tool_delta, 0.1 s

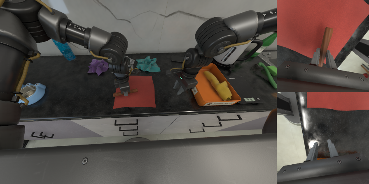R 220 422 299, 0 100 0, -27 0 96, 31. L -78 465 310, 0 100 0, 26 0 -97, 20. Base. Head -3 56. Camera 517, 0 83 56, 100 0 0

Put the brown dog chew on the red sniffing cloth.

R523495510500500507500 L520505500501500510494 B500500500
